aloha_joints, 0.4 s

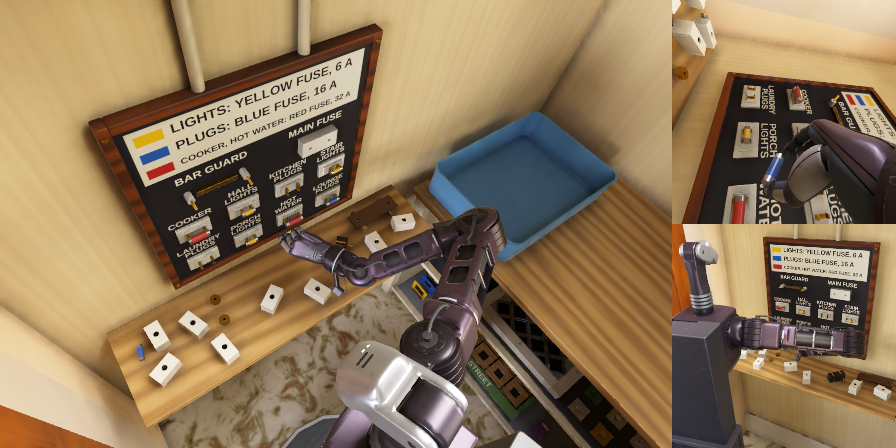R joints 62 81 -100 131 -46 -49 69, 480 -263 1006, 84 -31 -45, 52 71 47, 22, tips 14 16 104, 13 61 105, 6 38 52, -9 36 47, -18 35 43. Torso joints 700. Base. Camera 95 136 1906, 31 -46 -83, -76 -65 8
[1.086, 1.411, -1.741, 2.278, -0.804, -0.852, 1.208, 0.27, 0.014, 0.016, 0.104, 0.013, 0.061, 0.105, 0.006, 0.038, 0.052, -0.009, 0.036, 0.047, -0.018, 0.035, 0.043, 0.700, 0.000, 0.000, 0.000]

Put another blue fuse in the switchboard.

[1.129, 1.573, -1.683, 2.227, -1.107, -0.586, 1.074, 0.08, 0.018, 0.054, 0.088, 0.019, 0.023, 0.087, 0.006, 0.038, 0.052, -0.009, 0.036, 0.047, -0.018, 0.035, 0.043, 0.700, 0.000, 0.000, 0.000]
